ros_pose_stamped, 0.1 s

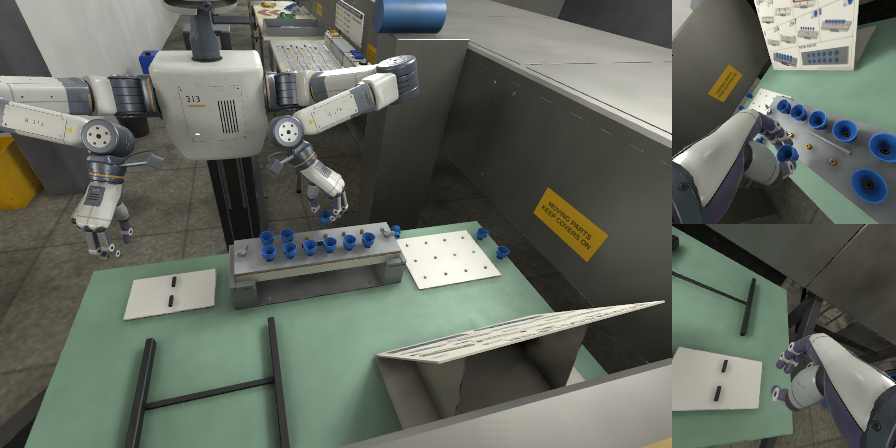R 486 -208 165, -1 1 -100, 92 -38 -1, 26, tips 15 27 125, 24 67 125, 6 68 125, -10 40 66, -21 39 60. L 462 250 166, -1 1 -100, -50 -87 0, 18, tips 15 -30 124, 24 -62 125, 5 -64 125, -10 -42 56, -22 -41 51. Base. Camera 1084 97 690, -73 21 -65, 24 97 5
right_pose: {position: {x: 0.4857, y: -0.2076, z: 0.1650}, orientation: {x: -0.831, y: -0.556, z: 0.003, w: 0.005}}
right_gripper: {position: 0.0260}
right_thumb: {thumb_x: 0.0153, thumb_y: 0.0266, thumb_z: 0.1246}
right_index: {index_x: 0.0235, index_y: 0.0673, index_z: 0.1252}
right_middle: {middle_x: 0.0063, middle_y: 0.0679, middle_z: 0.1251}
right_ring: {ring_x: -0.0099, ring_y: 0.0401, ring_z: 0.0656}
right_little: {little_x: -0.0214, little_y: 0.0393, little_z: 0.0597}
left_pose: {position: {x: 0.4615, y: 0.2496, z: 0.1656}, orientation: {x: -0.966, y: 0.259, z: 0.004, w: 0.002}}
left_gripper: {position: 0.0176}
left_thumb: {thumb_x: 0.0151, thumb_y: -0.0301, thumb_z: 0.1238}
left_index: {index_x: 0.0236, index_y: -0.0618, index_z: 0.1252}
left_middle: {middle_x: 0.0055, middle_y: -0.0636, middle_z: 0.1249}
left_ring: {ring_x: -0.0096, ring_y: -0.0421, ring_z: 0.0564}
left_little: {little_x: -0.0217, little_y: -0.0414, little_z: 0.0511}
base: {forward: 0.0000, left: 0.0000, turn_left: 0.000}

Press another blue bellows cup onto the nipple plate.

right_pose: {position: {x: 0.4856, y: -0.2074, z: 0.1656}, orientation: {x: -0.831, y: -0.556, z: 0.002, w: 0.006}}
right_gripper: {position: 0.0264}
right_thumb: {thumb_x: 0.0152, thumb_y: 0.0260, thumb_z: 0.1238}
right_index: {index_x: 0.0239, index_y: 0.0668, index_z: 0.1254}
right_middle: {middle_x: 0.0058, middle_y: 0.0679, middle_z: 0.1254}
right_ring: {ring_x: -0.0100, ring_y: 0.0409, ring_z: 0.0652}
right_little: {little_x: -0.0212, little_y: 0.0395, little_z: 0.0601}
left_pose: {position: {x: 0.4845, y: 0.2018, z: 0.1746}, orientation: {x: -0.946, y: 0.325, z: 0.000, w: -0.002}}
left_gripper: {position: 0.0027}
left_thumb: {thumb_x: 0.0181, thumb_y: -0.0601, thumb_z: 0.1118}
left_index: {index_x: 0.0210, index_y: -0.0451, index_z: 0.1185}
left_middle: {middle_x: 0.0052, middle_y: -0.0480, middle_z: 0.1181}
left_ring: {ring_x: -0.0106, ring_y: -0.0431, ring_z: 0.0554}
left_little: {little_x: -0.0211, little_y: -0.0405, little_z: 0.0518}
base: {forward: -0.0001, left: 0.0000, turn_left: 0.000}
